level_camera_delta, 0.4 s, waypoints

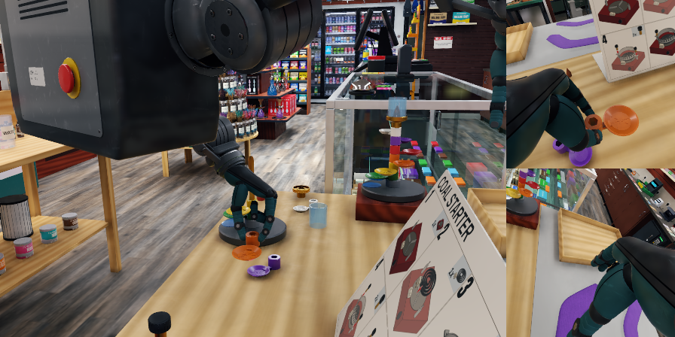R 371 97 658, 0 100 0, 70 0 71, 96, tips 15 -12 123, 21 106 124, 4 106 125, -13 107 122. L -8 336 801, -9 91 -39, -97 0 23, 9, tips 15 -30 124, 16 -64 125, 7 -44 67, -10 -41 58. Base. Camera 437, -1 25 97, 100 2 0

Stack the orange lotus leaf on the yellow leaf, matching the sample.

R500500500500500500500 L499432577500481500491t501488497i502512497m500500496r500499498
